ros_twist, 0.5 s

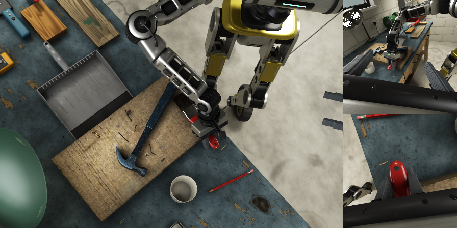R 475 -179 33, 32 26 -91, 62 -78 0, 30. L 431 93 312, -23 -95 -21, -86 30 -40, 110. Camera 888 -465 1330, -36 11 -93, -6 99 14

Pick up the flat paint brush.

right_twist: {linear: {x: 0.011, y: -0.029, z: 0.152}, angular: {x: 0.29, y: -0.24, z: 0.05}}
right_gripper: {position: 0.000}
left_twist: {linear: {x: 0.000, y: 0.000, z: 0.000}, angular: {x: 0.00, y: 0.00, z: 0.00}}
left_gripper: {position: 0.110}
